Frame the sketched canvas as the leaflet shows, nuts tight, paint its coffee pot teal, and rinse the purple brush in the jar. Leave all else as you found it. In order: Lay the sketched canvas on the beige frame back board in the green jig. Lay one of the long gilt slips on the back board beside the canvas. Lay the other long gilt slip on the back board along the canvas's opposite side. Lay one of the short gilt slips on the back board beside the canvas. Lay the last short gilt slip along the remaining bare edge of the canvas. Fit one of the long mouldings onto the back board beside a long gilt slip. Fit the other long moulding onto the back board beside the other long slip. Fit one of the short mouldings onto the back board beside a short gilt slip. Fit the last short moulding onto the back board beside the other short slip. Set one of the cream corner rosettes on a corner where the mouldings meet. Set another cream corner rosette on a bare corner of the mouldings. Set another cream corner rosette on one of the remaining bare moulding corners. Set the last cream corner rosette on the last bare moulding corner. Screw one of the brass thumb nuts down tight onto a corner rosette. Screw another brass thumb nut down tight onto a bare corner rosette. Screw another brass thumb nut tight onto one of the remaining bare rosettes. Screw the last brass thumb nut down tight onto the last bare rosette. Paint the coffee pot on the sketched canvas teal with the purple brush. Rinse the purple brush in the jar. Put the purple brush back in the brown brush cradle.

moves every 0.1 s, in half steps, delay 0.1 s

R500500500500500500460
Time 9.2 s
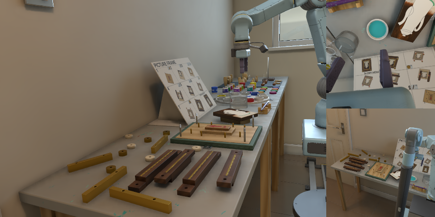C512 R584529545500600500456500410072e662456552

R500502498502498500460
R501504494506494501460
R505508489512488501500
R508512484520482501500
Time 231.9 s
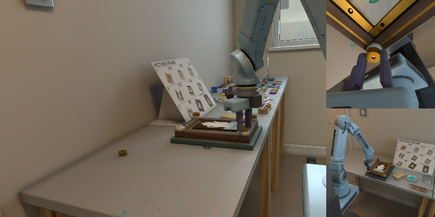C512 R562563451500600500589500546025e575445406

R501506494500550500510e460512478
R500506498500520500507
hold
hold
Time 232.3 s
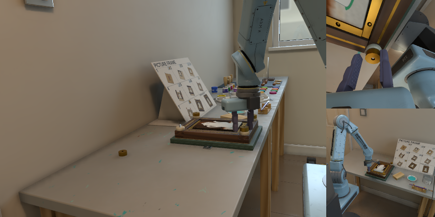C512 R562563450500600500599500517033e569446402

R502500500500484500500e496502499
R502500507500454500500
R499500510500424498500
R495500513500400500500
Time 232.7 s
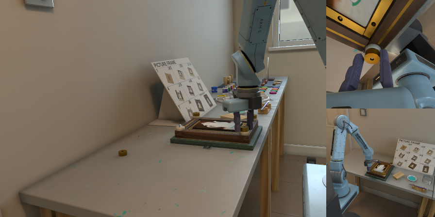C512 R563563451500600500592500539032e569446403

R489500510500384500500
R487500509500382500500
R484500506500380500500
R485500502500384500500
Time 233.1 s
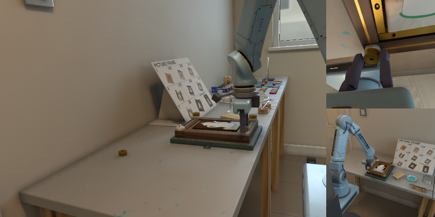C512 R560563453501600500530500595032e574445408

R486498499500382500500
R484498496500384500500
R485500492500382500500
R488500489500384500500
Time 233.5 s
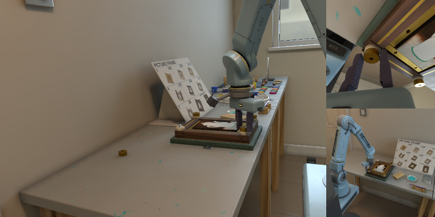C512 R557563453500600500444500583032e578445412

R493500488500384500500
R495500486500382500500
R498500485500382500500
R500500484500384500500
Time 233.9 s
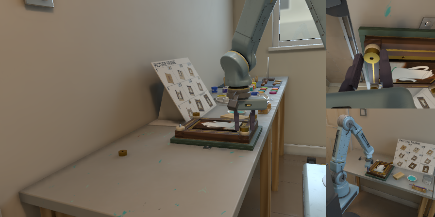C512 R555563450500600500400500508032e582444414

R504500484500386500500
R508500485500384500500
R509500490500390500500
R510500492500392500500
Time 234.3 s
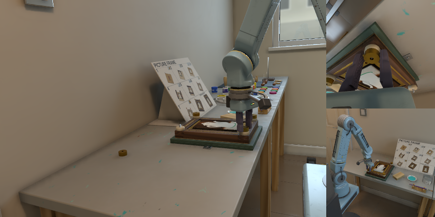C512 R556563447500600500429500430032e586443415

R514500493500392500500
R516500496500392500500
R515500500500392500500
R514500503500394502500
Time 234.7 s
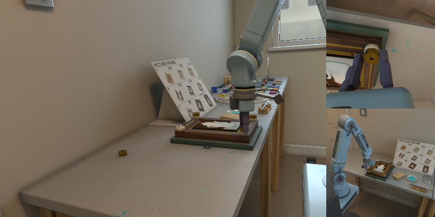C512 R559563446500600500503500400032e590443417

R513498505500394502500
R513500507502394500500
R510500509502394500500
R507500512500394500500
